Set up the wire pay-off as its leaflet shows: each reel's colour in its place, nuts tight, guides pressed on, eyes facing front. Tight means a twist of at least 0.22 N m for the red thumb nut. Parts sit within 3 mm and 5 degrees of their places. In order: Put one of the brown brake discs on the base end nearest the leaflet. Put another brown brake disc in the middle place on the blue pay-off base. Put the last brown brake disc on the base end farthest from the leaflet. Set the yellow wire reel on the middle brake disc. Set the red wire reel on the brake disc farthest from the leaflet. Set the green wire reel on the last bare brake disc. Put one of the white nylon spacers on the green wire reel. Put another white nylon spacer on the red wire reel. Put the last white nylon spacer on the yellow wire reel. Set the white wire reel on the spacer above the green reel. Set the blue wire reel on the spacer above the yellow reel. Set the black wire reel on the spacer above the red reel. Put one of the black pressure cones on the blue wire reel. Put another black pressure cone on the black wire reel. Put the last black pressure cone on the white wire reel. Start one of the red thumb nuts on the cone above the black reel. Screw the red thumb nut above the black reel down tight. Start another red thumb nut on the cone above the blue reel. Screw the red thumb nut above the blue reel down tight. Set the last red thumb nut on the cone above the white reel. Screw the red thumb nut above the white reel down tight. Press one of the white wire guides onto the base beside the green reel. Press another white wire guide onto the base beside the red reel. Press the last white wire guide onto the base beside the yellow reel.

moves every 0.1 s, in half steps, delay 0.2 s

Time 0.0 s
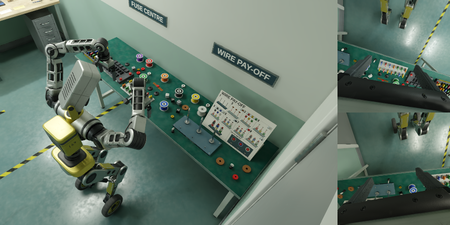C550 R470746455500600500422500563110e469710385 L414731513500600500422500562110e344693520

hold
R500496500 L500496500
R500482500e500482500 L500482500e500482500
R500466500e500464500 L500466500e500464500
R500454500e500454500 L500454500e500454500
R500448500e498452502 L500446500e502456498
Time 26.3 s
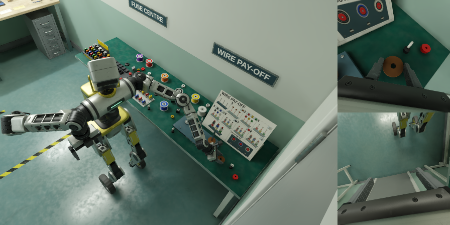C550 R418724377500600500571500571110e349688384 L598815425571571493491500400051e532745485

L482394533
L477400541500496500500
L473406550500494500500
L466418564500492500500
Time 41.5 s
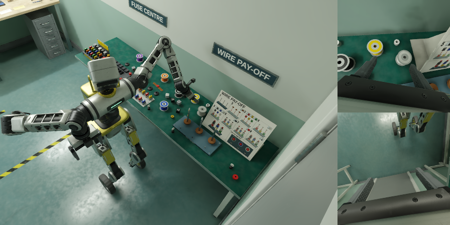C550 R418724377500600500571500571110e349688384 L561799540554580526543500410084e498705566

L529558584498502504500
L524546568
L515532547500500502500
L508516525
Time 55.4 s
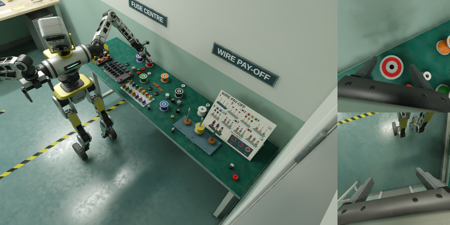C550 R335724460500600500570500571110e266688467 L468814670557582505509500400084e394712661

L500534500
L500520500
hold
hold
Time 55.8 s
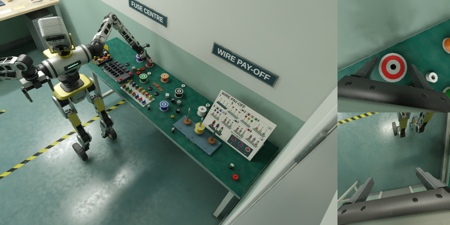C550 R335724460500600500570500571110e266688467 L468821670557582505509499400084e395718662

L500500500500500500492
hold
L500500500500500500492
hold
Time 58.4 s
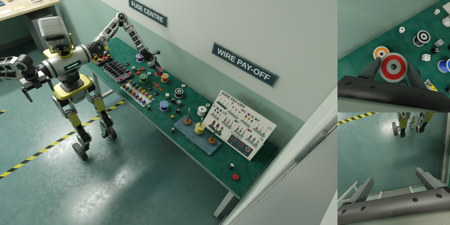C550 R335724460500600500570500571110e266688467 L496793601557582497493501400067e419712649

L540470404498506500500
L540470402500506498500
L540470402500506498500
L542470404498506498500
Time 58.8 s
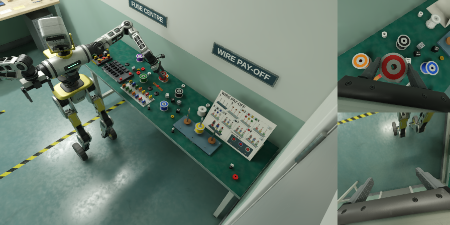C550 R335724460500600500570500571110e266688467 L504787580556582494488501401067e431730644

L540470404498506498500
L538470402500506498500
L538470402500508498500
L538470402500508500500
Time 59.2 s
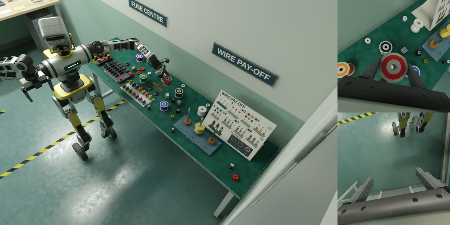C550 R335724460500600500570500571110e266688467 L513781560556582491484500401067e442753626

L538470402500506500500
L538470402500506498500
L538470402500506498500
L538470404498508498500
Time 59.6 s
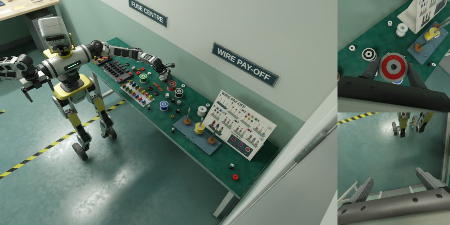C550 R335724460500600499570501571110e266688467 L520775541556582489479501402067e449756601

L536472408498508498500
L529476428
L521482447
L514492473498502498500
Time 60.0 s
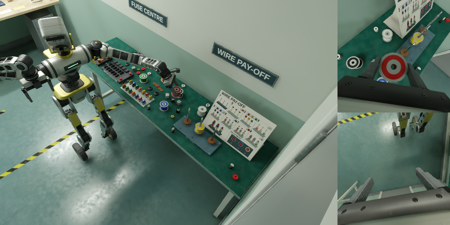C550 R335724460500600499570501571110e266688467 L527769522555582486475501403067e451749580

hold
L502500502500500500500
L500498502
hold
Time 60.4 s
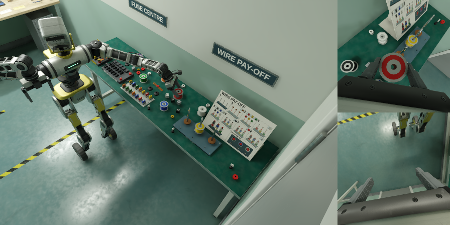C550 R335724460500600500570501571110e266688467 L529769519556582485474501403067e450747576

B502500500
B510500500
B524500499
B539500498
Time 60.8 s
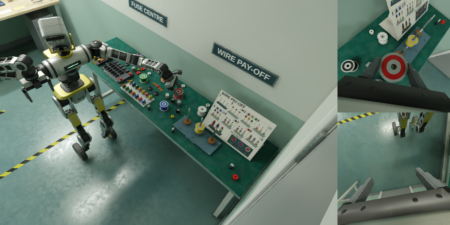C550 R336724459500600499570500571110e267688466 L529768518556582486474501403067e451747574

B549500498
B551500498
B544500498
B531500498
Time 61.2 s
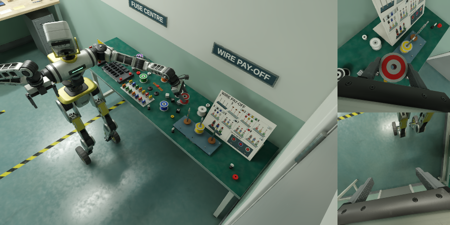C550 R350724445500600500571500571110e280688453 L543769503555582485474501404067e465747560

B514500499
hold
hold
hold
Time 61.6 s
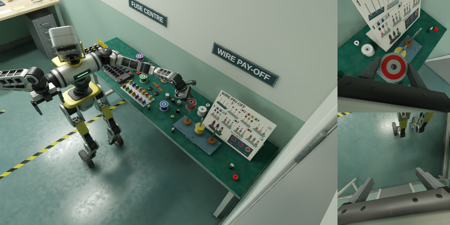C550 R355724439500600500571500571110e286688447 L549769496555582485473501404067e471746554

hold
hold
hold
L500510506
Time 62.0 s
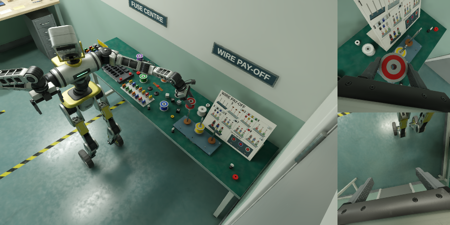C550 R355724440500600500571500571110e285688447 L548768497555582485473501404067e470747554

L501524510
L501530512498500500500
L499526510
L500528508
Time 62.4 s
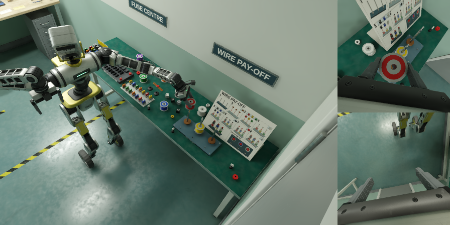C550 R355724440500600500571500571110e285688447 L549773499555582485473500404067e471749557

L500530502
L500538500
L500544500
L500560500
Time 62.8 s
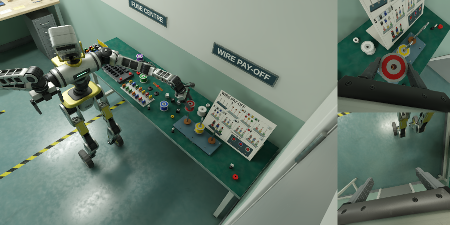C550 R355724440500600500571500571110e285688447 L549780499555582484473500404067e470753559

L500574500
L500584500
L500584500
L498582500
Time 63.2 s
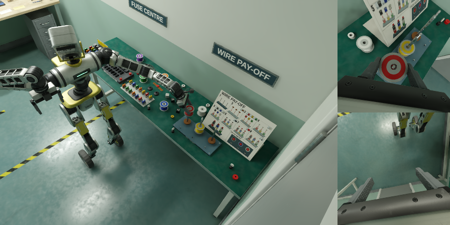C550 R355724440500600500571500571110e285688447 L549795499555582484473500404067e469759559

L498576500
L500558500
L500538500500500500513
L500516500
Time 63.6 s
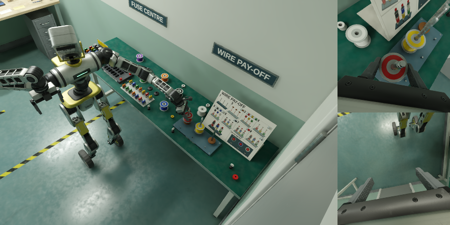C550 R355724440500600500571500571110e285688447 L549811499555582484473500404067e466764558

hold
hold
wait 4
L498500502
hold
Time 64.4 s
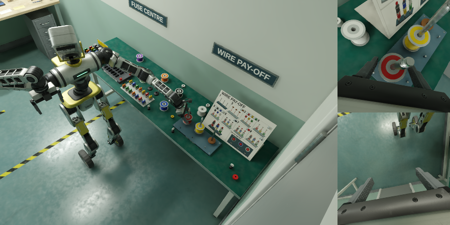C550 R355724440500600500571500571110e285688447 L549813499555582484473500404080e466765558

hold
hold
L492474505
L483452509
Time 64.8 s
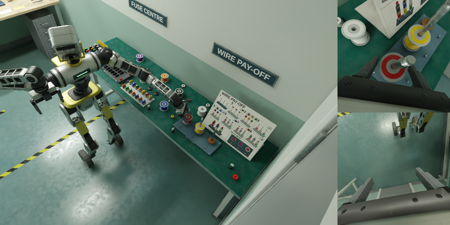C550 R355724440500600500571500571110e285688447 L548813500555582485473500404080e466765558

L488462507e499508514
Le491520489
L498502498e487524481
L500500500502500500500e487522481
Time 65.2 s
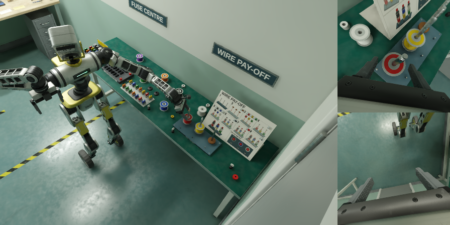C550 R355724440500600500571500571110e285688447 L546806501555582484473500404080e466767561

Le487520481
Le485518481
L491492515500500500505
L467472546e500518572
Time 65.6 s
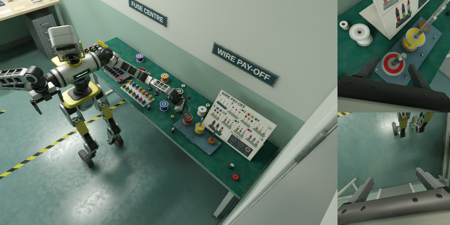C550 R355724440500600500571500571110e285688447 L546806501555582485473500404080e463771557

L445456571500502500500e507506619
L435456578500504500500e500496626
L435460578500504502500
L435460580500504502500
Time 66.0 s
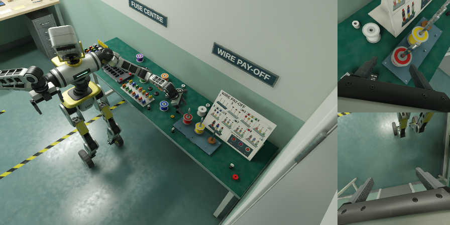C550 R355724440500600500571500571110e286688447 L537799514556582484472500404085e463773577

L437460582500504502500
L437458582
L437460578500504502500
L441464572e469460586
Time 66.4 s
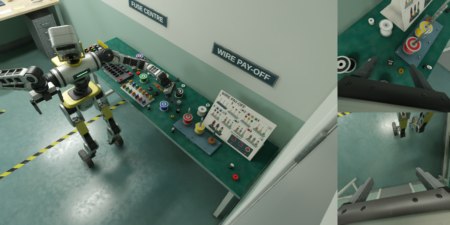C550 R355724440500600500571500571110e285688447 L523790531555582482470500405085e459768600

L446466567e463468574
L450468561502502502500e462476564
L452468557502504500500e459496550
L450468559500504500500e452530533
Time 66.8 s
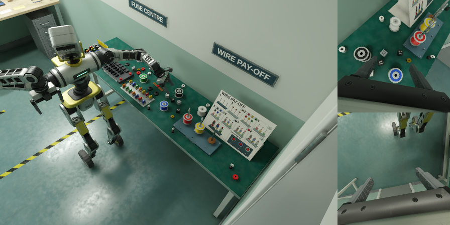C550 R355724440500600500571500571110e285688447 L512782546554582481467500405085e452761617

L446464569
L441462578500502502500
L437464584502502502500e441548514
L435468584502504502500e436526526
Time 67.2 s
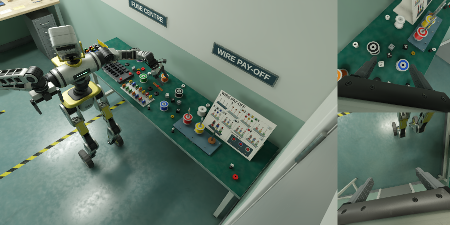C550 R355724440500600500571500571110e286688447 L501774560554581480465500406085e441770623

L433478584e424514537
L433492586500504502500e405510540
L433512586e383512539
L435530582500502500500e366514526
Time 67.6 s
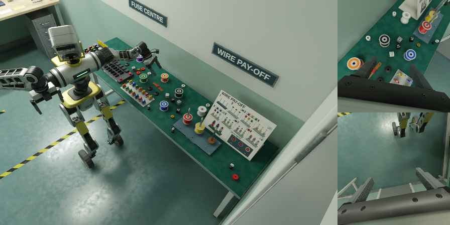C550 R355724440500600500571500571110e285688447 L487769578553582479463500407085e424775629

L441548576500502500500e364528502
L445562571500504500500
L452578561
L456586555502502502500e391540443
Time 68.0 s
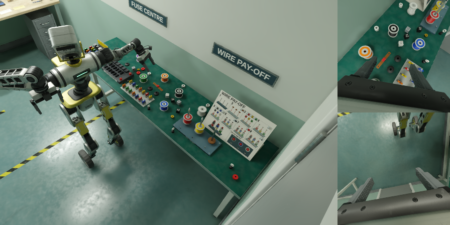C550 R355724440500600500571500571110e286688447 L473781597553582477460500408085e395781631

L459588552502502502500e408536434
L461590550e418528435
L461590550500502500500
L463582546
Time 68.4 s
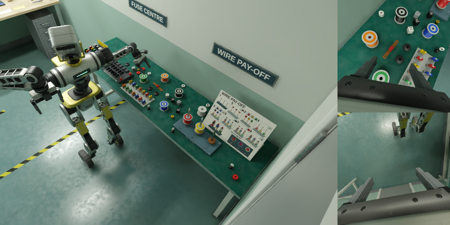C550 R355724440500600500571500571110e285688447 L464800608552582477459500409085e374789617

L472566536
L480546525
L489522513
hold
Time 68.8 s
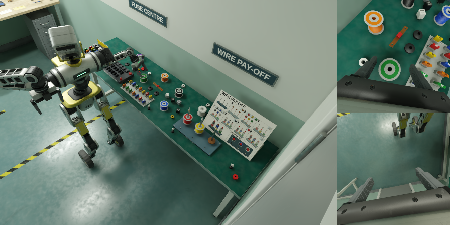C550 R355724440500600500571500571110e285688447 L459812615552582476458500409085e364790609

hold
hold
L502500500500502500500
L502506500
L502522500
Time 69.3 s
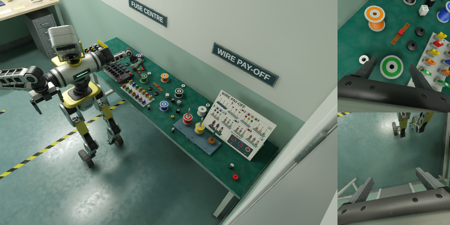C550 R355724440500600500571500571110e285688447 L458813615552582476458500409085e364790609

L502536500
L502540500
L500534500
hold
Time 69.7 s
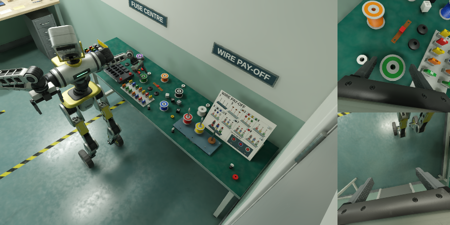C550 R355724440500600500571500571110e285688447 L459819615552582476458500409085e364791607

L500504500
L500500500500500500492
hold
L500500500500500500492
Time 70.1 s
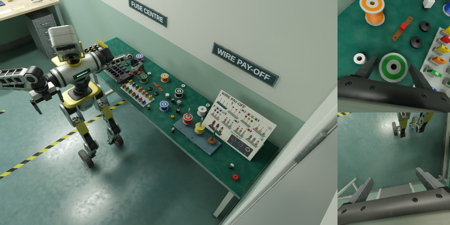C550 R355724440500600500571500571110e285688447 L459821615552582476458500409076e363791606

hold
L500500500500500500492
hold
hold
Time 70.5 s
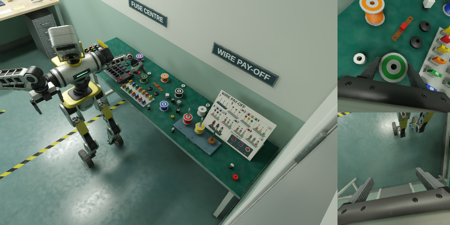C550 R355724440500600500571500571110e285688447 L459821615552582476458500409066e363791606

hold
L504474494500500500492
L511448487e515498517
L528438464500498500500
L546438443500494500500
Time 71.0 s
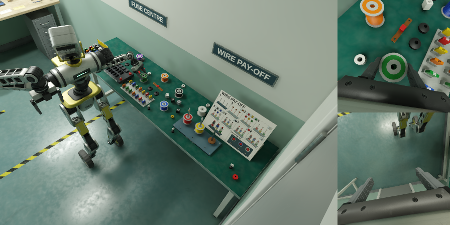C550 R355724440500600500571500571110e285688447 L460814613552582476458500409066e365791608

L556440431500494500500
L559442428500494500500
L557444427500494500500
L557444429498494498500e605512519
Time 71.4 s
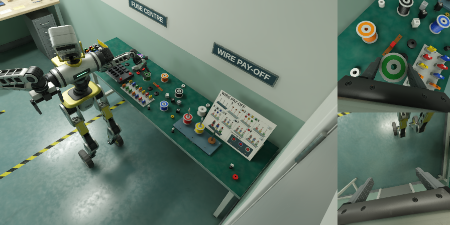C550 R355724440500600500571500571110e285688447 L471803600552582478462500408066e379793614

L557444429498494498500e615506513
L557444429500494500500e621480528
L557444429500494500500e620454542
L557446427498494498500e620432542
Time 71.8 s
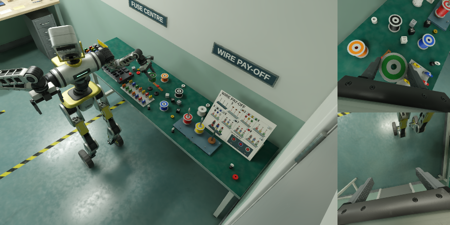C550 R355724440500600500571500571110e285688447 L483792585554582481466500406066e403793619

L557448425498494498500e621432524
L559450424498494500500
L561454424498494500500
L561460422498494500500
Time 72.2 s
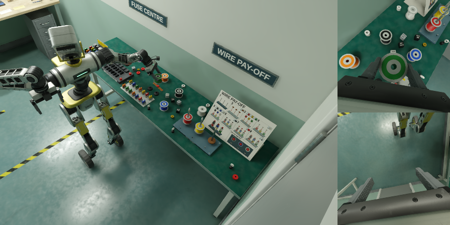C550 R355724440500600500571500571110e285688447 L497779567555582484471500404066e430779624

L559466424498494500500e596416474
L557470427498494500500e582404477
L546478441498496498500e559406484
L533486456498498498500e539422486
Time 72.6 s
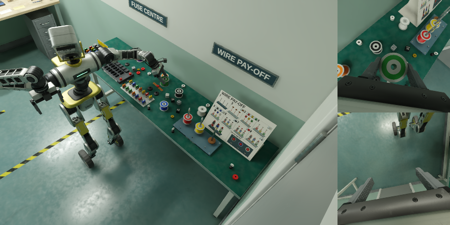C550 R355724440500600499571501571110e285688447 L507774553555582486475500403066e450760619

L524492465498498500500e527440488
L524494471498496500500e523482477
L524494471e525526459
L528494464500498500500e530546440
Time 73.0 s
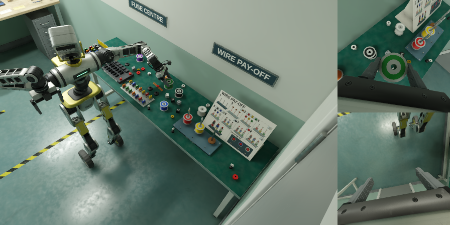C550 R355724440500600499571501571110e285688447 L514771545556582488479500402066e457748616

L544492445500496500500e538552412
L559492424498494500500
L563492414498494500500
L563492414500494498500
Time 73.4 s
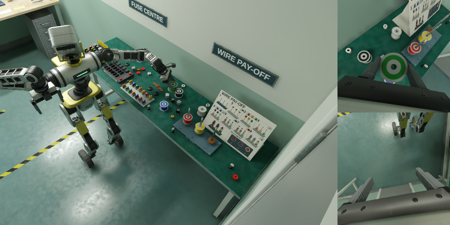C550 R355724440500600499571501571110e285688447 L524770531556582490482500402066e465758598

L565492414500494498500e529480394
L565492416500492498500
L565492418498492498500e514462399
L561494420498494500500e508450402
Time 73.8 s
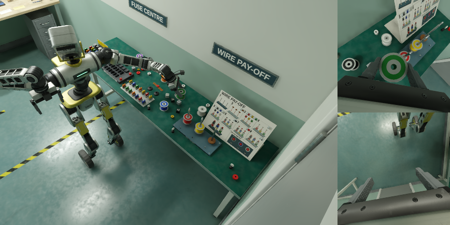C550 R355724440500600499571501571110e285688447 L536769516557582493487501401066e471756574

L550494437498496500500e503450420
L535496456498496498500e500460442
L517498479
hold
